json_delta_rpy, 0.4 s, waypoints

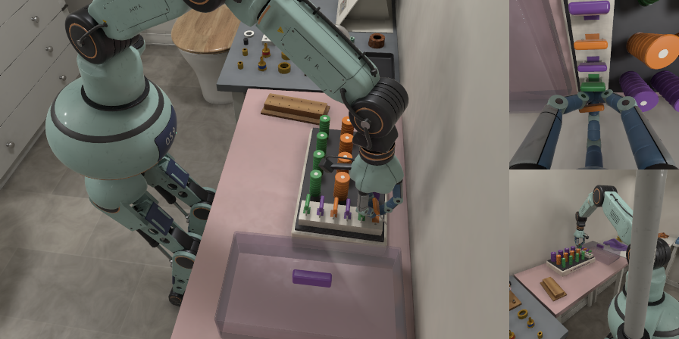R 592 -253 101, 11 -4 -99, 55 84 3, 0, tips 0 -8 146, 6 4 147, -8 4 145. Base. Camera 499 -810 814, -17 65 -74, 98 18 -7

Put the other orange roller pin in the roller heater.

{"arm": {"position": {"x": 0.2, "y": -0.1, "z": 18.4}, "thumb": {"thumb_x": 0.0, "thumb_y": 4.0, "thumb_z": 0.8}, "index": {"index_x": -2.6, "index_y": -1.7, "index_z": 0.2}, "middle": {"middle_x": 3.1, "middle_y": -1.4, "middle_z": 2.6}}, "base": {"forward": 0.7, "left": 0.5, "turn_left": 0.0}}
